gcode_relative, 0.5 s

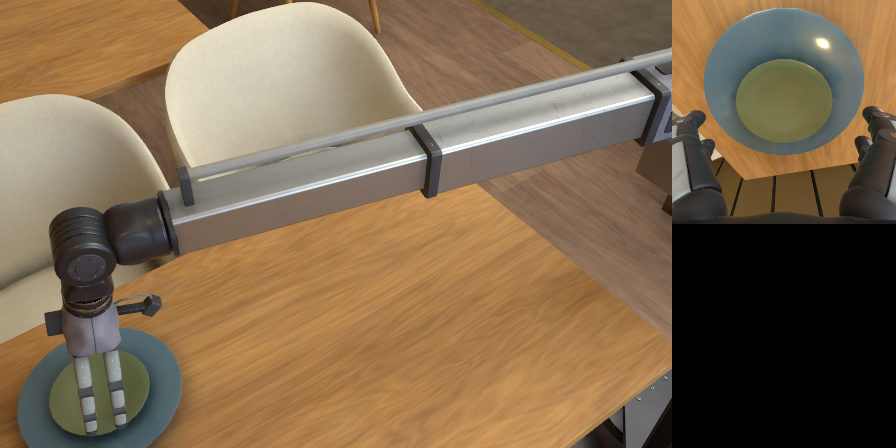R 336 1109 79, 4 16 -99, -97 25 0, 126, tips 18 -90 136, 18 90 136, -18 90 136, -18 -90 136. Camera -328 1168 972, 57 -40 -72, -58 -82 0

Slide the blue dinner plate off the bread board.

G91 G1 X-0.1 Y-0.2 Z-20.9
